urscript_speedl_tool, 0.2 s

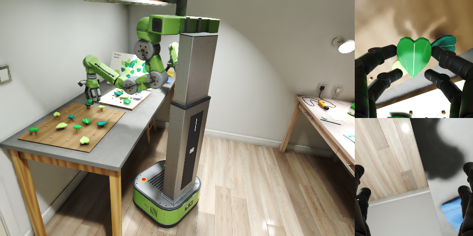R 5 579 1938, 0 100 0, -90 0 43, 126, tips 18 -74 147, 18 74 147, -18 74 147, -18 -74 147. L -502 619 1368, -1 100 -1, -74 0 68, 42, tips 18 29 146, 18 -29 147, -18 -24 145, -18 24 146. Base. Camera 714, 5 45 89, 100 -10 0

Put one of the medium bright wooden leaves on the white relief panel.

speedl(in_tool([0.000, 0.000, 0.000, 0.00, 0.00, 0.00]), a=5) # right
rq_move(0) # right
set_thumb([0.000, 0.000, 0.000]) # right
set_index([0.000, 0.000, 0.000]) # right
set_middle([0.000, 0.000, 0.000]) # right
set_ring([0.000, 0.000, 0.000]) # right
speedl(in_tool([-0.225, 0.068, 0.001, 0.00, 0.00, -0.25]), a=5) # left
rq_move(200) # left
set_thumb([0.000, 0.000, 0.000]) # left
set_index([0.000, 0.000, 0.000]) # left
set_middle([0.000, 0.000, 0.000]) # left
set_ring([0.000, 0.000, 0.000]) # left
set_base([0.000, 0.000, 0.00])
